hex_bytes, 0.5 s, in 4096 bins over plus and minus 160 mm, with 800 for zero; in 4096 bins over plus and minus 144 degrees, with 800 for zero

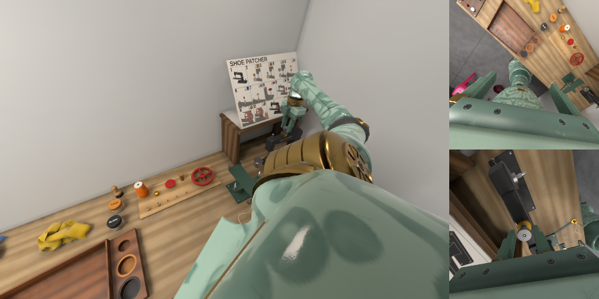R 302 410 618, -2 100 -2, 30 -1 -95, 35. L -336 82 66, 0 100 0, 50 0 87, 110. Base. Head -60 42. Camera 1449, 0 67 74, 100 0 0

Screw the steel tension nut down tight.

7F98017FF8007FE4AAADD800800800800800800000800800800800800
